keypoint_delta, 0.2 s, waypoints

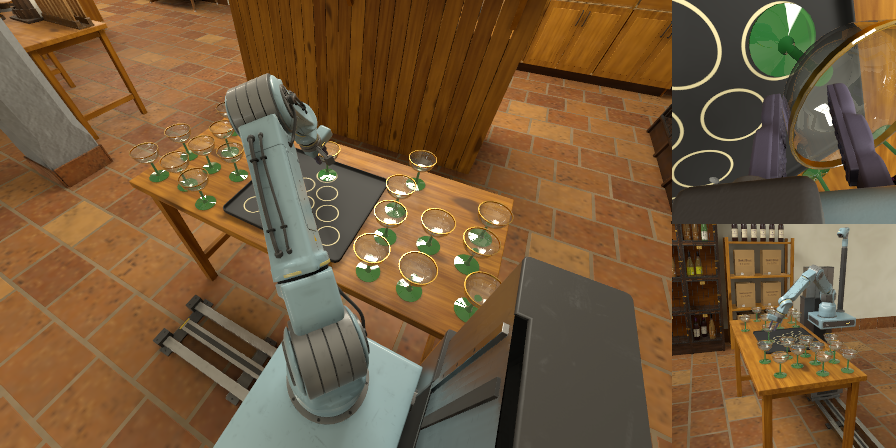R -56 609 801, 24 92 30, 57 -39 72, 27. Base. Camera 706, 0 76 64, 100 0 0

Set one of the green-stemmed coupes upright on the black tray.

R498494497
